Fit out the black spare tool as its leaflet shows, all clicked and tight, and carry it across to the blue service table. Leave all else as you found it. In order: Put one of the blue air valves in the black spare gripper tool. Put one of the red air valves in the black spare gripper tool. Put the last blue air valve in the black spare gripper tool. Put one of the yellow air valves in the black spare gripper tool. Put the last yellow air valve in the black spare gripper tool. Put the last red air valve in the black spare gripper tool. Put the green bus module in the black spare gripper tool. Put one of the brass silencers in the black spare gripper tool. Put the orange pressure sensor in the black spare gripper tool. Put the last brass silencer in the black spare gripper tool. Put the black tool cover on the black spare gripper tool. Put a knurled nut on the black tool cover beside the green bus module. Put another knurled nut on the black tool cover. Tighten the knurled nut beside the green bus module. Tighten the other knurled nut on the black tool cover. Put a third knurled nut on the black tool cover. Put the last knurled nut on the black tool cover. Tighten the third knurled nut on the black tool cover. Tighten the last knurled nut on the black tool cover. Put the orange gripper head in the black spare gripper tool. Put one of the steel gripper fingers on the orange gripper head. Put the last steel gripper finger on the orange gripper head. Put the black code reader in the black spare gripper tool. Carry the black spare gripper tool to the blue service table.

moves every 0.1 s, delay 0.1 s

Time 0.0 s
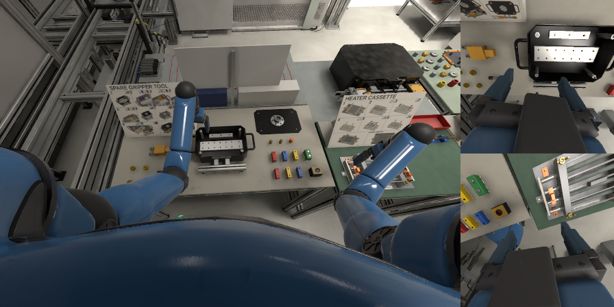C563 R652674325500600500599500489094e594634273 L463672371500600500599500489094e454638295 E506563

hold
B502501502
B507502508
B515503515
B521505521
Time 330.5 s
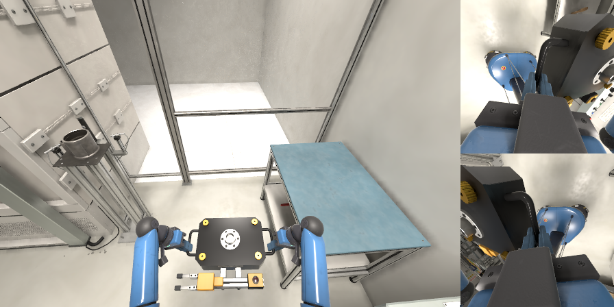C543 R546701320451587502587548502012e556657238 L458702320550587500587450498012e447657239 E500542

B539500500
B538499500
B537500500
B536500500
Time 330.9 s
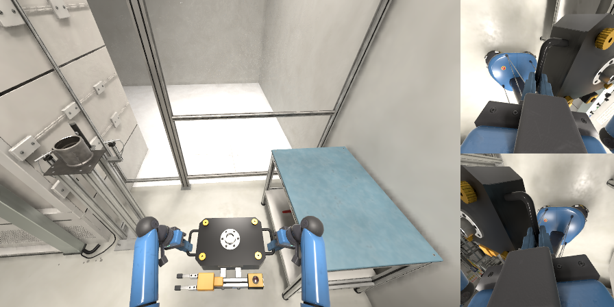C543 R546701320451587502587549502012e556657238 L458702320550587500587450498012e447657239 E500542

B536500500
B536499500
B535500500
B534500500
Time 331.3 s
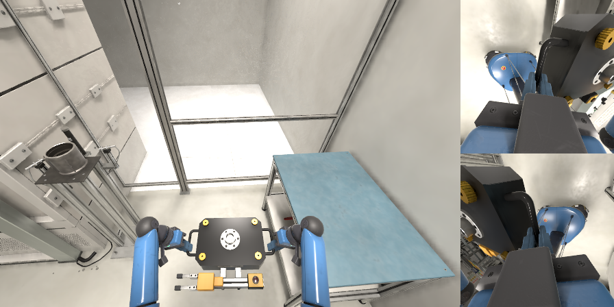C543 R545701320451587502587549502012e556657240 L458702320550587500587450498012e447657241 E500542

B533500500
B532499500
B531500500
B530500499
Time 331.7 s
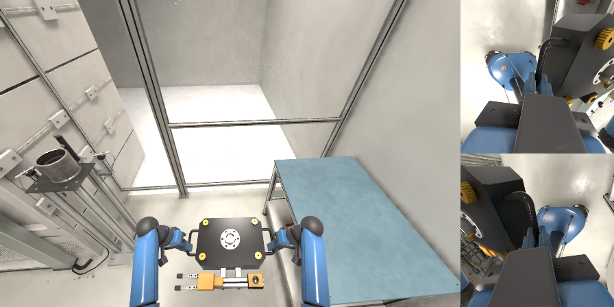C543 R545701320451587502587549502012e556657240 L458702320550587500587450498012e447657241 E500542

B530500499
B529499500
B528500501
B526500500
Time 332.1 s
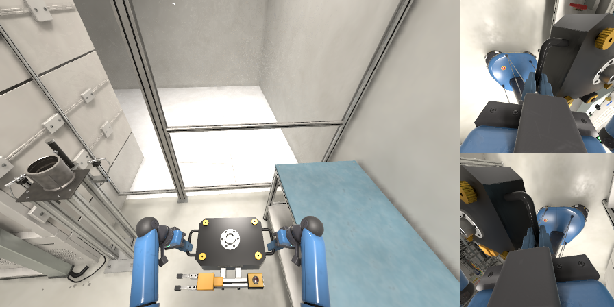C543 R545701320451587502587549502012e556657240 L458702320550587500587450498012e447657241 E500542

B525500500
B525500500
B524500500
B522500500
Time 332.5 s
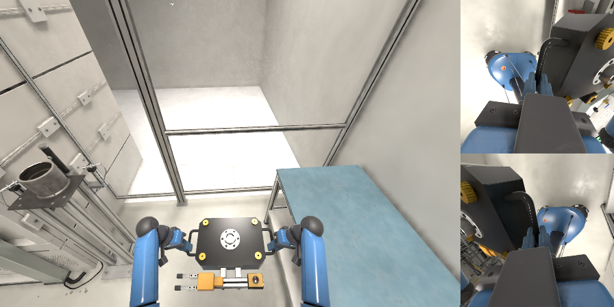C543 R546701320451587502587549502012e556657241 L458702320550587500587450498012e447657242 E500542

B521500500
B520500500
B519499500
B518499500
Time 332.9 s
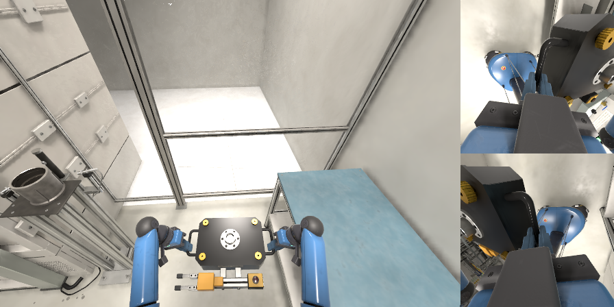C543 R546701320451587502587549502012e556657239 L458702320550587500587450498012e447657240 E500542

B517500500
B516500500
B514500500
B513500500
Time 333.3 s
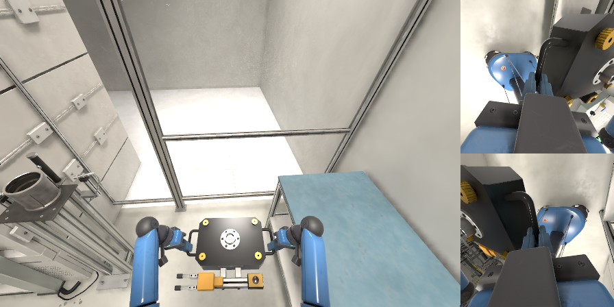C543 R545701320451587502587549502012e556657240 L458702320550587500587450498012e447657241 E500542

B512500500
B511500500
B509500500
B508500500
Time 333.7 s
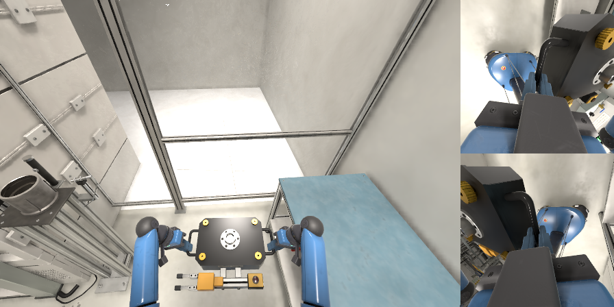C543 R545701320451587502587549502012e556657240 L458702320550587500587450498012e447657241 E500542

B507500500
B506500500
B504500500
B503500500
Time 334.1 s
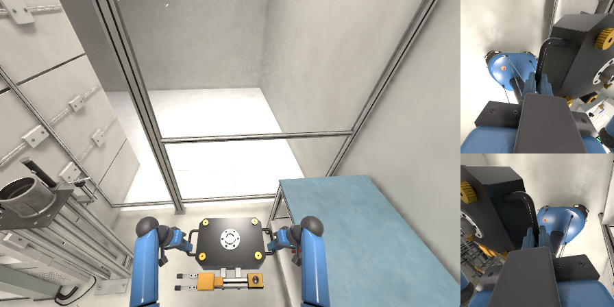C543 R546701320451587502587549502012e556657240 L458702320550587500587450498012e447657241 E500542

hold
hold
hold
R502491497500500500500 L498492497500500500500 B501500499
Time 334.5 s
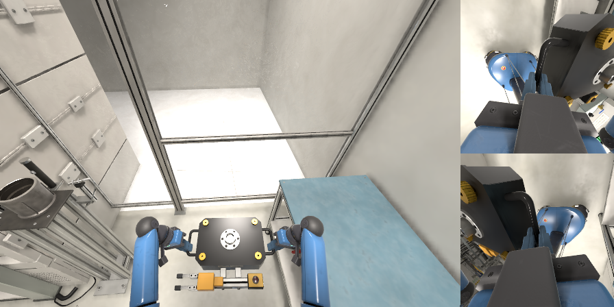C543 R545701320451587502587549502012e556657240 L458702320550587500587450498012e447657241 E500542

L498492497 B502502495
B505504488
B509507481
B513509474
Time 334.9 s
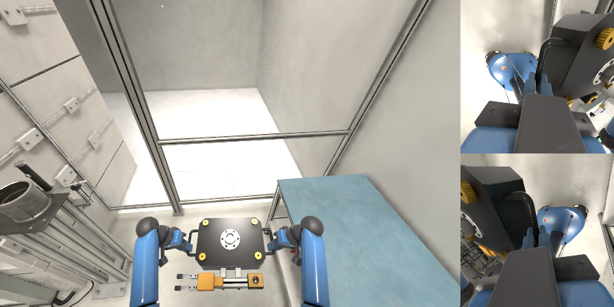C543 R545701320452588502588548502012e556657241 L458702321549587501587451498012e447657241 E500542

R501493499 B515512467
L498493499 B518514461
B521516454
B524517448
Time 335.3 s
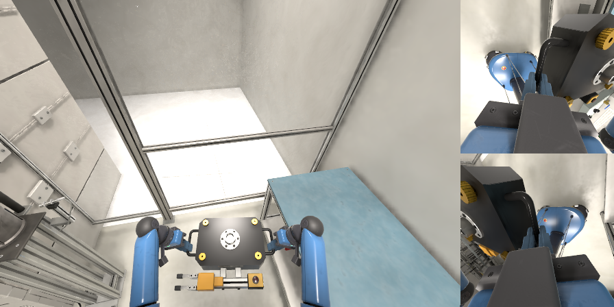C543 R546701320452588502588548502012e556657241 L458702320549587501587451498012e447657242 E500542

B526519443
B528520438
B531522434
L499492498500500499500 B533523430
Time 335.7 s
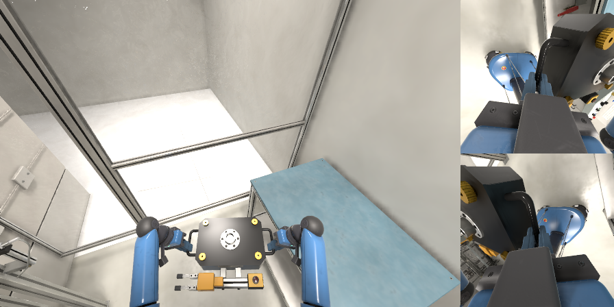C543 R546701320452588502588548502012e557657241 L458702320549587501587451498012e448657239 E500542

B535524426
B536525422
B537526420
B538527419
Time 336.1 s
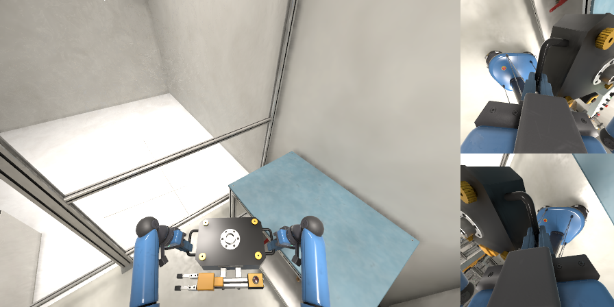C543 R546701320452588502588548502012e557657240 L458702320549587501587451498012e448657238 E500542

L499492497 B539527418
B539527418
B539526417
B538526418
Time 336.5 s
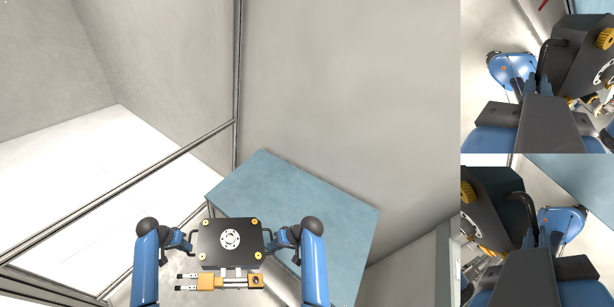C543 R546701320452588502588548502012e556657240 L458702320550587501587450498012e448657241 E500542

B537526420
B536526421
B536525423
B534524427
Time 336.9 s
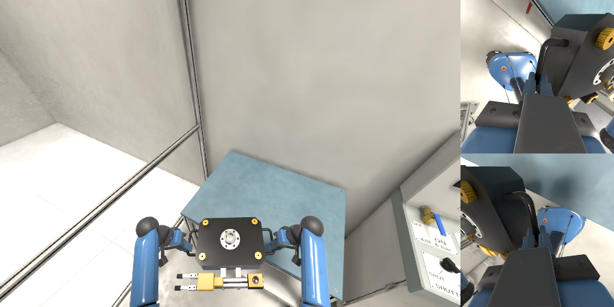C543 R546701320452588502588548502012e557657240 L458702320550587501587451498012e448657238 E500542

B532523431
B530522435
B528520440
B526518445
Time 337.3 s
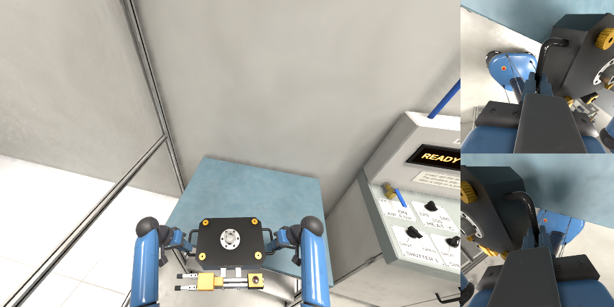C543 R546701320452588502588548502012e557657240 L458702320550587501587450498012e448657238 E500542

B523517450
B520515456
B517513463
B514511469
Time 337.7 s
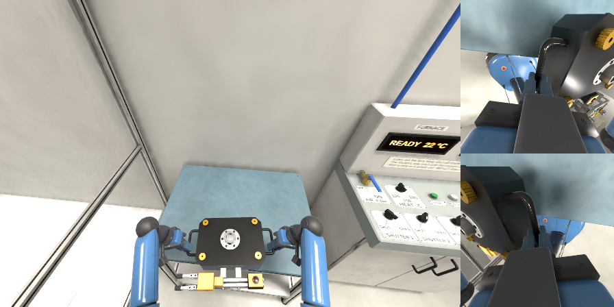C543 R546701320452588502588548502012e556657240 L458702320550587501587450498012e447657239 E500542

B510508476
B507506483
B504504490
hold
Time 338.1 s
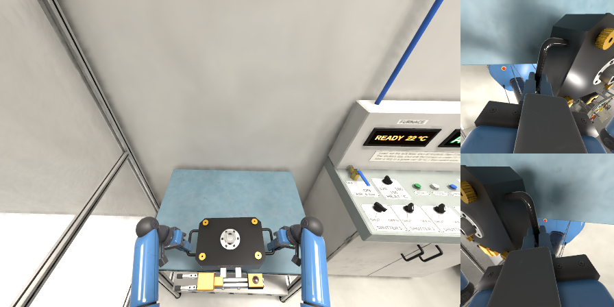C543 R546701320452588502588548502012e556657240 L458702320550587501587450498012e447657240 E500542

hold
R502495508501500500500 L499494508501500500500
R502499521 L499498521
R502502532500500500500 L499500532
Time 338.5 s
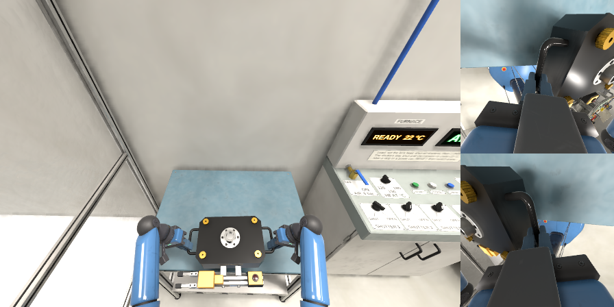C543 R546702324452588503588548502012e556657243 L458703324549587501587451497012e447657244 E500542

R502504537 L500502537
R502504538 L500501539
R502504536 L500500537
R502504533 L500500534
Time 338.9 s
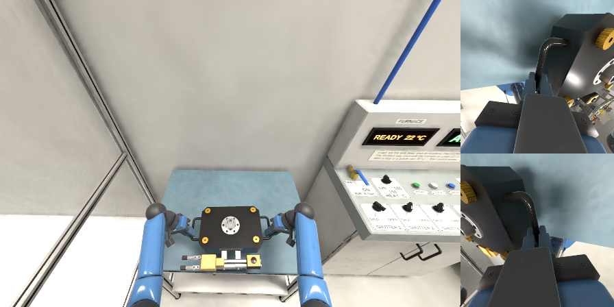C543 R546708339452588502588548502012e559655256 L459708339549587501587451497012e444655256 E500542

R502504531 L500501532
R501505528 L500503529
R501507525 L500505525
R501512517 L500510517
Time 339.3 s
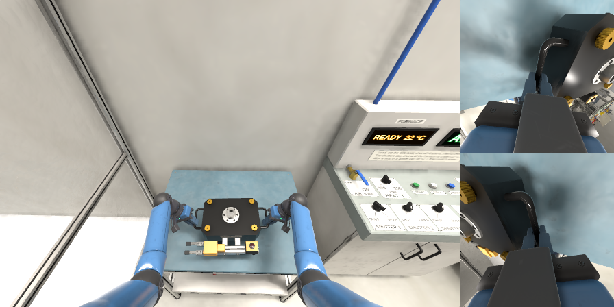C543 R546714355452588502588548502012e561650273 L459714355549587501587451497012e442649274 E500542

R501515509 L500514509
R501515501 L499513501
R500511497 L499510497
R500506495 L499505495
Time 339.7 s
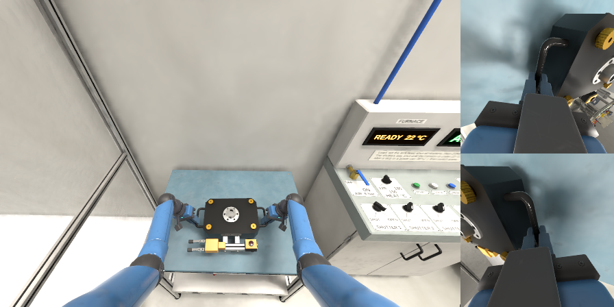C543 R547724359452588502588548502012e563645282 L459724359549587501587451497012e441645282 E500542

R500501495 L499500495
R500500497 L500498497
R501501497 L500499498
R501501497 L500500497
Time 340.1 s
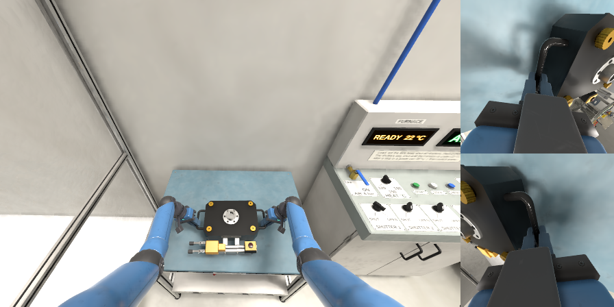C543 R547729359452588502588548502012e563643286 L459728360549587501587451497012e441643286 E500542

R500501497 L499502496
L499501495
R499495496
hold
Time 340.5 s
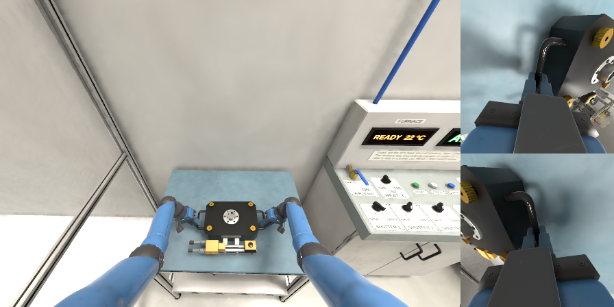C543 R547731360452588501588548499012e563641289 L459729361549587501587451499012e440641289 E500542

hold
R499497496 L499500494
R499498496 L498502494
R499499496
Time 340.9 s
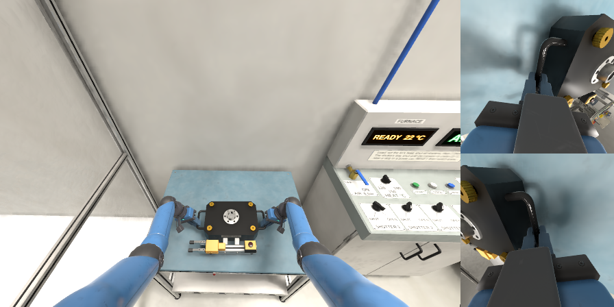C543 R547731360452588502588548500012e563641290 L459729361550587501587450499012e440641290 E500542

hold
hold
R501492499500500500500 L498493499500500499500
hold
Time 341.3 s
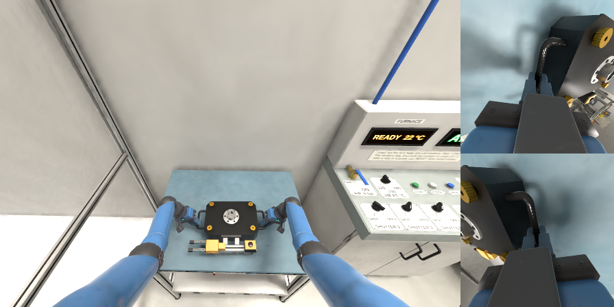C543 R547731360452588502588548499012e563641289 L459729361550587501587450499012e440641290 E500542

hold
L497493498501500500500
R501490497 L498491497
hold
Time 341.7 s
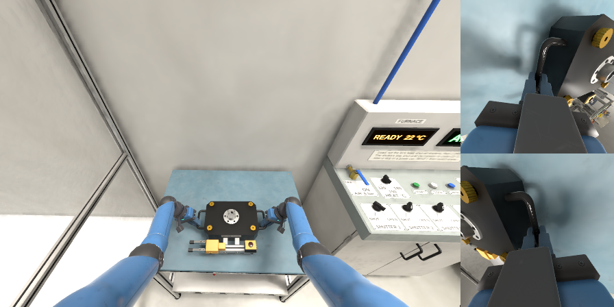C543 R547731360452588502588548499012e564641289 L459729361550587501587450499012e440641289 E500542

hold
hold
R502490496501500500500 L498490496
hold
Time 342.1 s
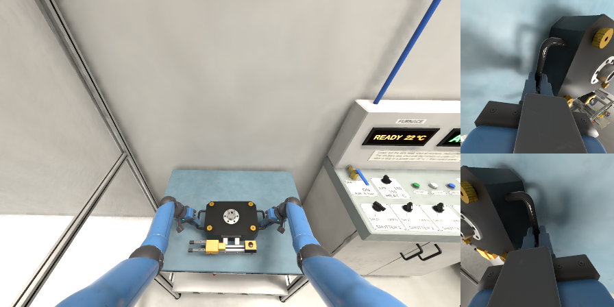C543 R547731359452588503588548499012e563642286 L459729360550587502587450499012e440642287 E500542

hold
hold
hold
R500498498500500500522 L500498497500500500522
hold
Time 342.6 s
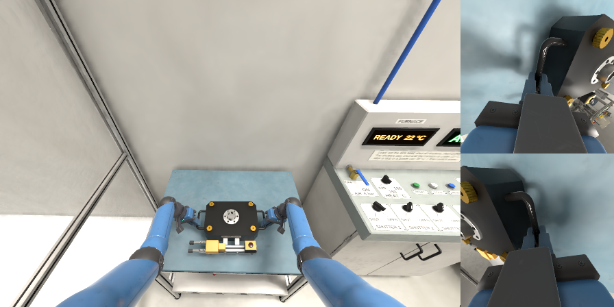C543 R547731359452588503588548500012e563642286 L459729360550587502587450499012e440642287 E500542

R500496497
hold
hold
hold
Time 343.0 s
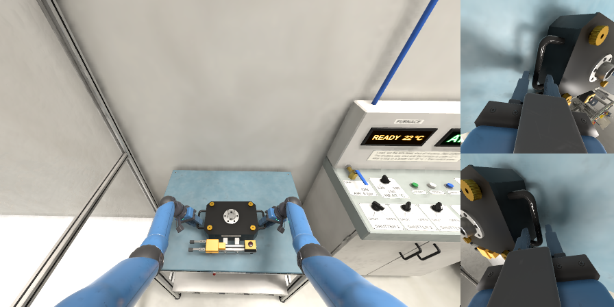C542 R547730361452588503588548500034e563642290 L459728362550587502587450498034e440642290 E500542

hold
hold
hold
hold
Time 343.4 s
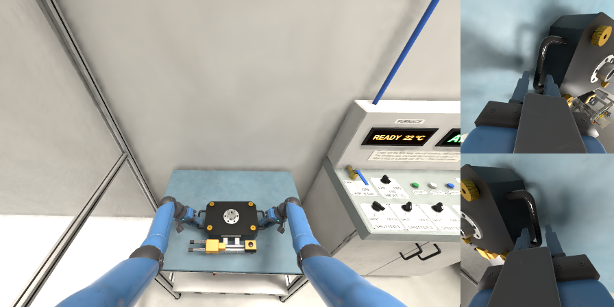C543 R547731361452588503588548500034e564642289 L459729361550587502587450499034e440642289 E500542

hold
hold
L499500502500501500500
hold
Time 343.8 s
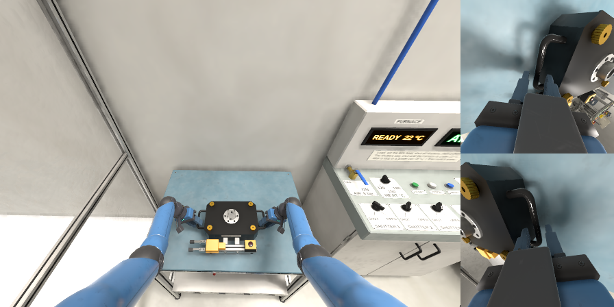C543 R547731361452588503588548500034e564642289 L459729362550587502587450498034e440642290 E500542

L500499502500501500500
hold
hold
R504494499500498501500 L494495498
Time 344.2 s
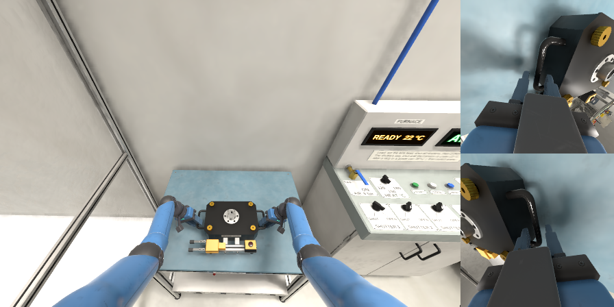C543 R547731361452588503588548500034e564642289 L459729362550587501587450497034e440641291 E500542

R509487498501497501500 L489490496
R512480495 L487482494
R512475490500500500500 L488475490
R507471479 L492471479
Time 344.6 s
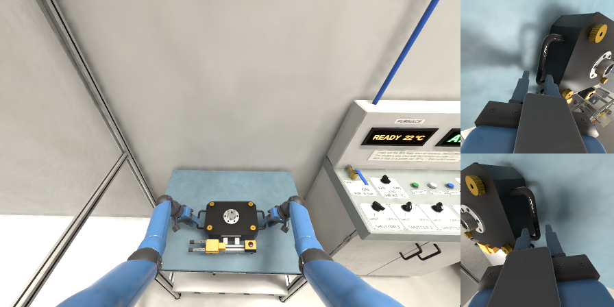C543 R550726359452587502587548502034e564644285 L455724360550587501587450497034e439643287 E500542

R502470466 L496471466
R500470458 L498470458
R499470456 L500469456
R498475463 L501475463
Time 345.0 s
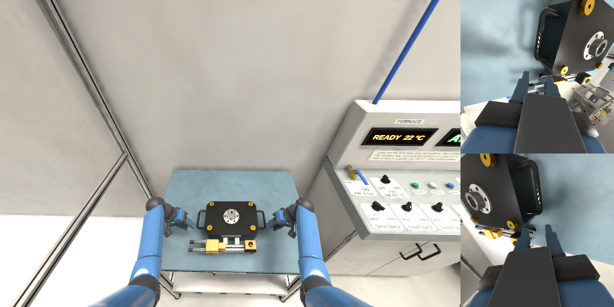C543 R552713347452588503588548502034e562652268 L452712348549587502587451497034e441652269 E500542

R498482474 L500483474
R499491487 L500492488
L500498497
hold
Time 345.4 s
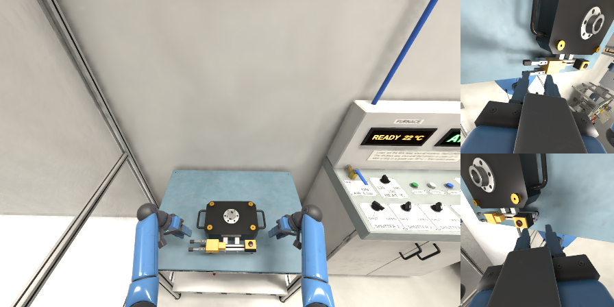C542 R552705336452588503588548502034e560655257 L452704337550587502587451497034e443655259 E500542

hold
hold
hold
hold
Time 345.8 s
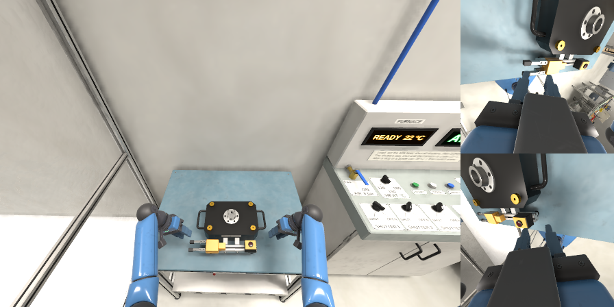C543 R552705335451587502587548502034e560655256 L452704336550587501587450497034e443655258 E500542

hold
hold
hold
hold
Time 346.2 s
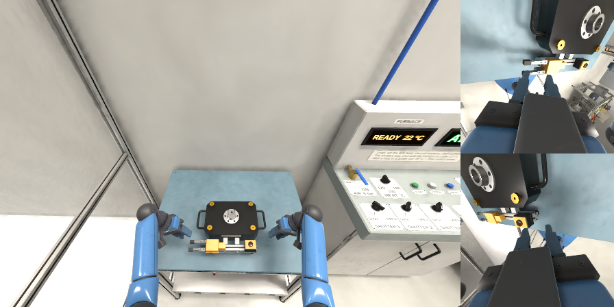C543 R552705335451587502587549502034e560655256 L452704336550587501587450497034e443655258 E500542

hold
hold
hold
hold
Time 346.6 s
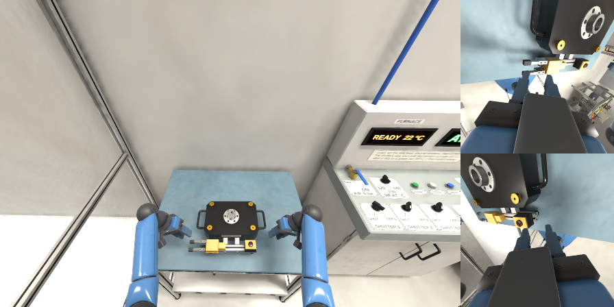C543 R552705335451587502587549502034e560655256 L452704336550587501587450497034e443655258 E500542

hold
hold
hold
hold
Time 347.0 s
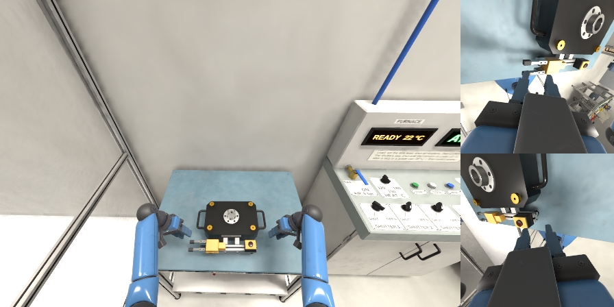C543 R552705335451587502587549502034e560655256 L452704336550587501587450497034e443655258 E500542

done
